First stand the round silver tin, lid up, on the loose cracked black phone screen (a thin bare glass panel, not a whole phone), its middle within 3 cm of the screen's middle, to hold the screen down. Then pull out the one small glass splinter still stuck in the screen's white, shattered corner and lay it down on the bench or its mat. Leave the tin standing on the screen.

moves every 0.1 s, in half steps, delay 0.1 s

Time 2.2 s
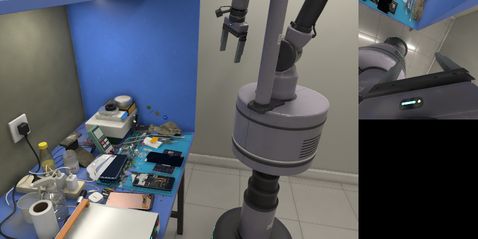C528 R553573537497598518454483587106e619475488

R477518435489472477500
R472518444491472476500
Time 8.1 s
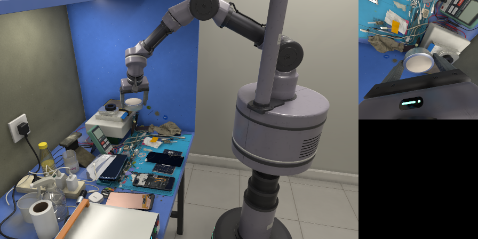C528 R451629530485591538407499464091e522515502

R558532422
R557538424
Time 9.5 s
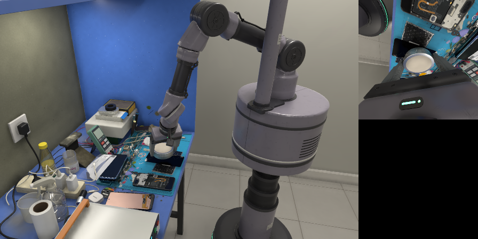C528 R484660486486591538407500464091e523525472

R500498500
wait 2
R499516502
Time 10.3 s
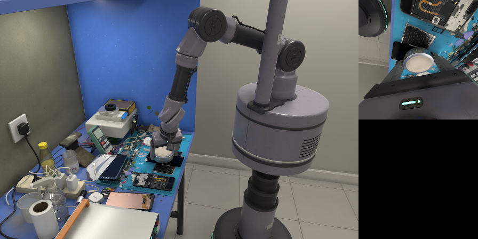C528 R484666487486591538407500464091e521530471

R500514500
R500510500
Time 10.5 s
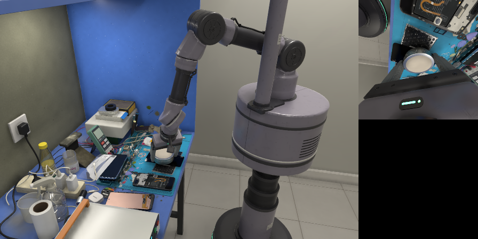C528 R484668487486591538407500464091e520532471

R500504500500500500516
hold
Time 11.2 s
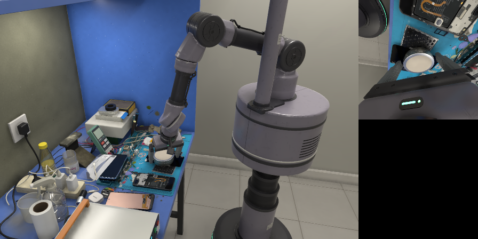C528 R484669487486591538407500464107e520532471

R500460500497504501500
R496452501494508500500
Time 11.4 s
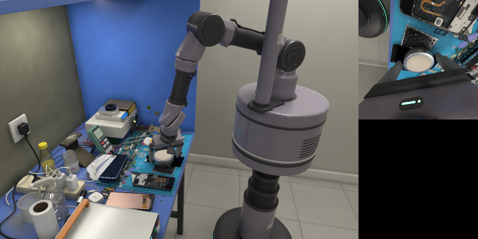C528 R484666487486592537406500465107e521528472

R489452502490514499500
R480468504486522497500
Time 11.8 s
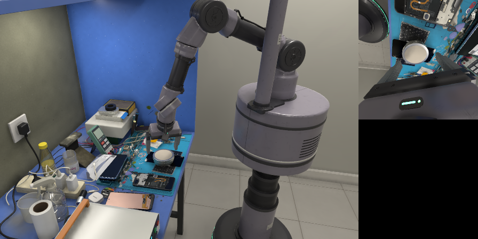C528 R481658487491595531403498478107e521522478

R465504505482526498460
R463506504481528500460
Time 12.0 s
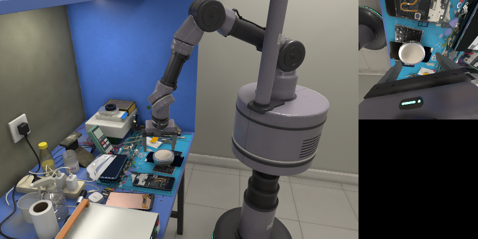C528 R477658488494597525401497488094e520523482

R462508506479528499460
R461508508479526499460
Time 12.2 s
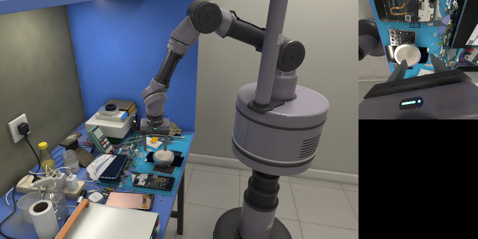C528 R473658489497598518400497499057e518526486

R461510508481526500468
R466508506483524501500
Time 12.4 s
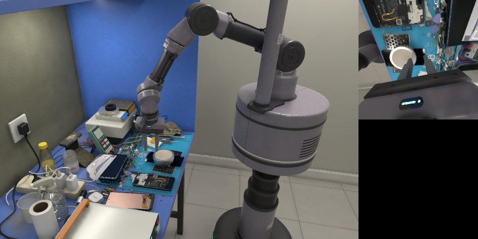C528 R469659489499599511400498510017e516529490

R473506506485520501500
R479504506489514501500
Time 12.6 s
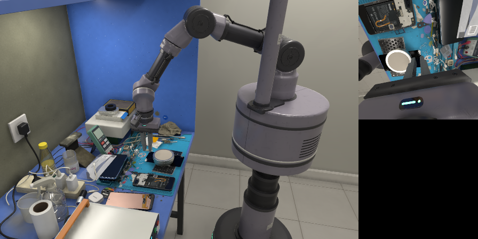C528 R465660490500600504402499519014e515531493

R487504502494508500500
R494502500496504501500
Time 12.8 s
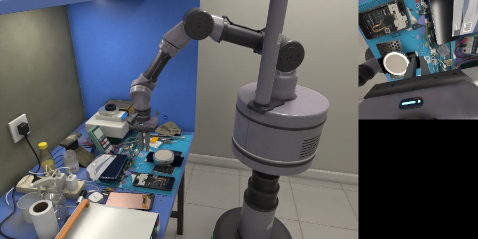C528 R463661491500600501403500523014e515532494

hold
hold
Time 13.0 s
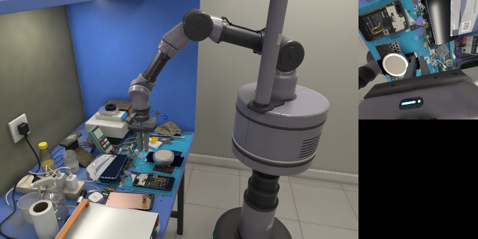C528 R463661491500600500403500524014e514532495

hold
R503516499
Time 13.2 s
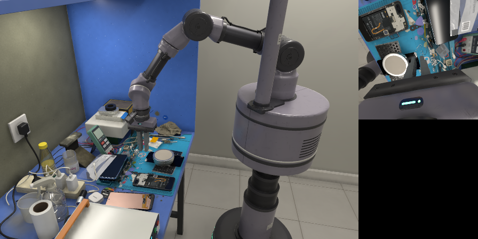C528 R463661491500600500403500524014e514532495

R506532500502502501500
R507540498
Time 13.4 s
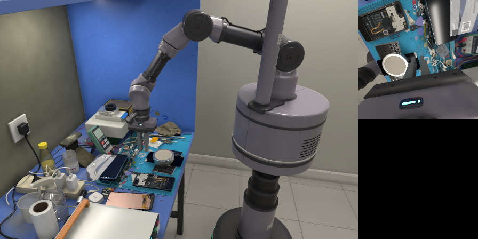C528 R463663491500600500403500524014e514535494

R505538497
R504530499
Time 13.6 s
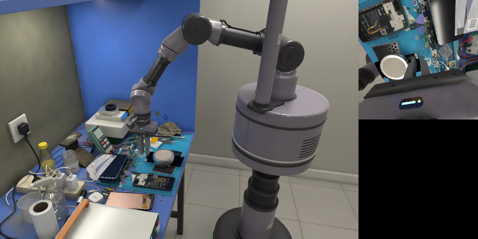C528 R464668490500600500403500525014e513538494

R502518501
R502512501
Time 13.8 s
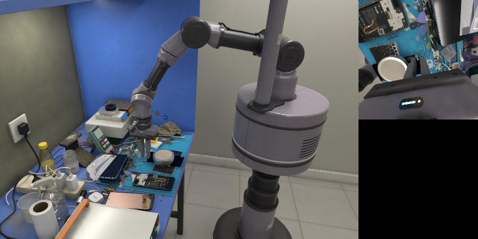C528 R464671490500600500403500525014e513540494

R500510500
R500506500
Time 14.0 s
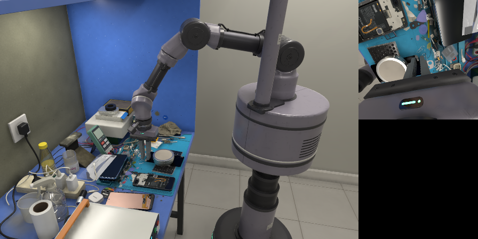C528 R464672490500600500403500525014e512541494

R500504500
hold
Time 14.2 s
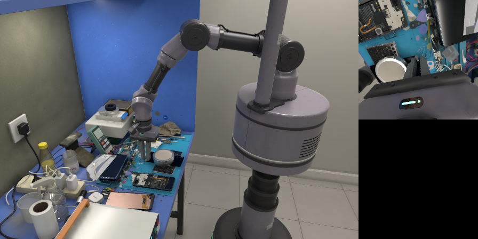C528 R464672490500600500403500525014e512541494

R500500500
R500500500500500500497
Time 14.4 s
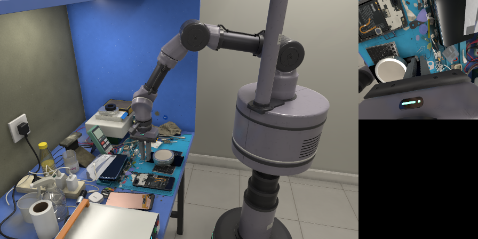C528 R464673490500600500403500525014e512541494

hold
hold
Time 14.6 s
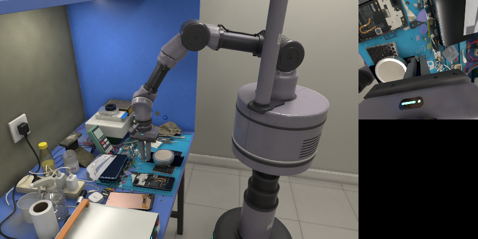C528 R464673490500600500403500525014e512541494

hold
R500500500500500500497
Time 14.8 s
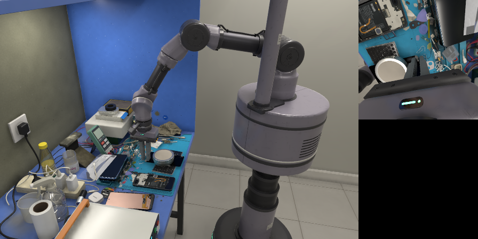C528 R464673490500600500403500525011e512541494

hold
R500500500500500500497
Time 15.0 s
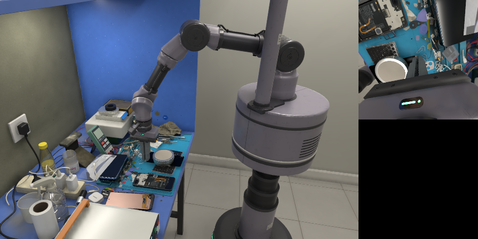C528 R464673490500600500403500525006e512541494

hold
hold
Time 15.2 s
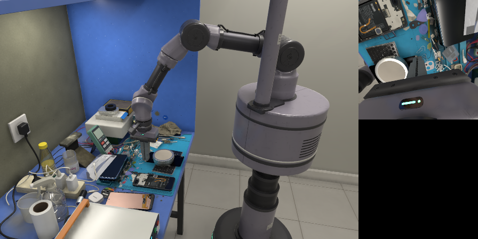C528 R464673490500600500403500525002e512541494

hold
R500498500500494500500
R500498500500486500507
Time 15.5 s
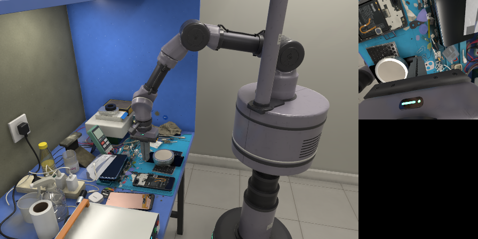C528 R464673490500600500403500524002e512541494

R500496500500478500500
R500494500500474500500
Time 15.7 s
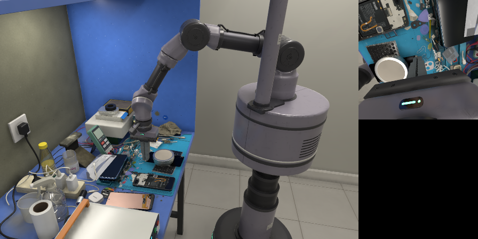C528 R464672490500600500402500518002e512540494

R500494500500478500500
R500492500498482499500
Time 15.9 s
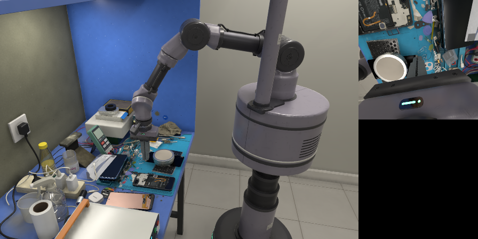C528 R464672490500600500400500508003e513540494

R500484500
R500480500500496500500
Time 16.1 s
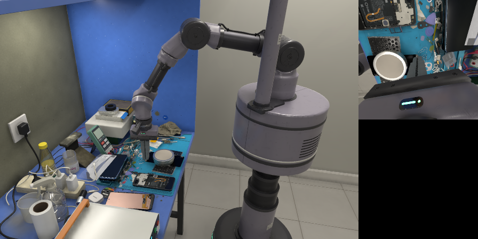C528 R464670490500600500400500502003e513538494

R500488500
R500496500
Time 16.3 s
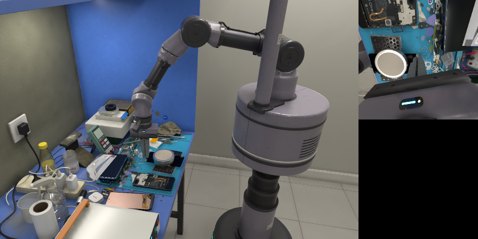C528 R464668490500600500400500501003e513537494

hold
hold
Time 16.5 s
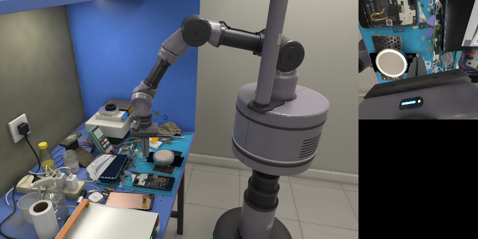C528 R464668490500600500400500501003e513537494

R502500482500500500490
R504500463
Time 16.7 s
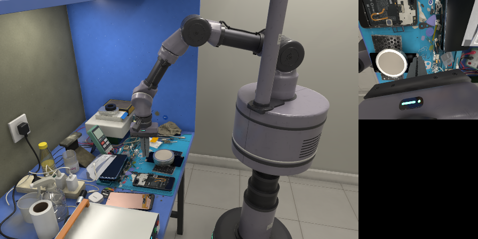C528 R464668490500600500400500501003e513537493

R505500453
R508504452
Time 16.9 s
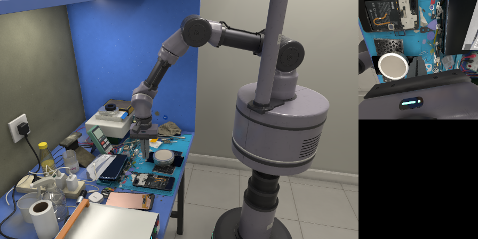C528 R465668485500600500400500501002e514537490

R505514466
R502522482
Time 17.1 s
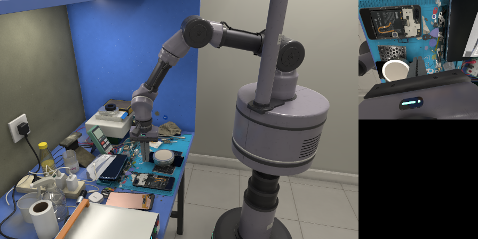C528 R466669480500600500400500501002e514538487

R500522494
R500518500
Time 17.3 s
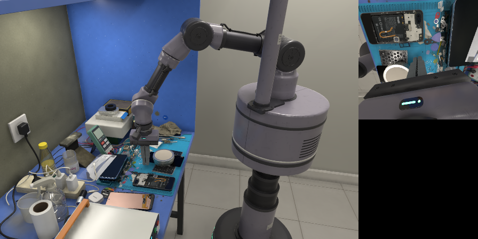C528 R466672479500600500400500501002e513540487

R500510500
R500506500500500500514
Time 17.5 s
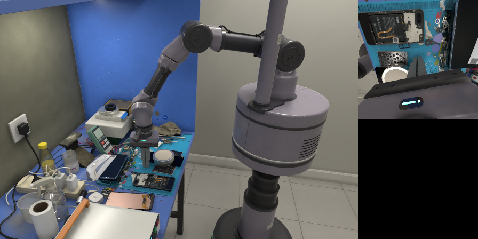C528 R466673479500600500400500501002e513541487

hold
hold
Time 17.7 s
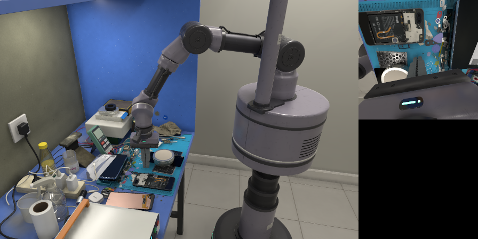C528 R466674479500600500400500501002e513542487

hold
hold
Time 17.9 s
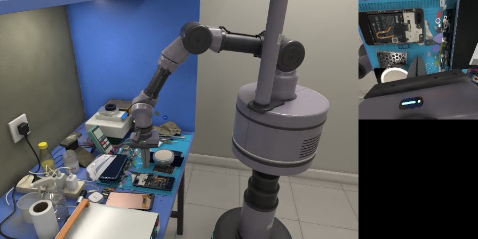C528 R466674479500600500400500501016e513542487

hold
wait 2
R500478500
